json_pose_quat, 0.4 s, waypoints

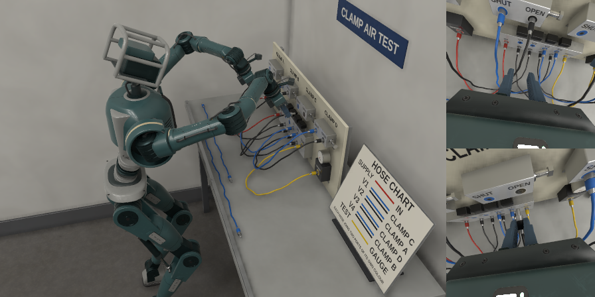R 627 -63 267, 51 0 -86, 0 -100 0, 14. L 559 129 285, 50 0 -87, -1 -100 -1, 28. Base. Camera 36 -1576 1228, 16 80 -58, 97 -23 -4
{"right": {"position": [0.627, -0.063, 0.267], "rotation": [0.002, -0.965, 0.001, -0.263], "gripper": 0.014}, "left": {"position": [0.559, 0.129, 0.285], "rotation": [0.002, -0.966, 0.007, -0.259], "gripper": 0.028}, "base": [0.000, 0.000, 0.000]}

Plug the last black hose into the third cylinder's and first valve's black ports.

{"right": {"position": [0.636, -0.063, 0.265], "rotation": [0.002, -0.964, 0.001, -0.266], "gripper": 0.000}, "left": {"rotation": [0.004, -0.966, 0.007, -0.259]}}
